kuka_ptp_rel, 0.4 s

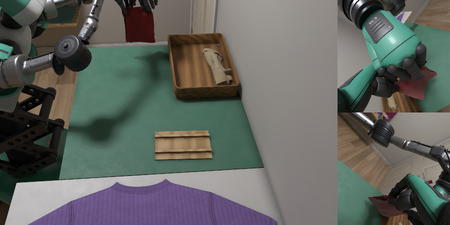R joints 125 8 -66 76 96 -79 -22, 542 132 234, 27 -2 -96, 2 100 -1, 2, tips 14 35 125, 20 51 126, 4 52 126, -13 50 122, -28 49 109. L joints 114 31 -48 69 98 -97 -52, 630 131 236, 27 0 -96, 2 100 0, 1, tips 15 -36 125, 21 -52 126, 4 -52 125, -12 -47 122, -28 -49 109. Torso joints 90. Base. Camera 651 -1267 937, 4 74 -68, 100 -5 0

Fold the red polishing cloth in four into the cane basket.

R: GRIP(0.0)
L: PTP_REL {A1 -0.08, A2 0.07, A3 0.02, A4 0.13, A5 0.01, A6 0.02, A7 0.03}
L: GRIP(0.0)
SET_base({forward 56.8, left -0.1, turn_left 0.00})
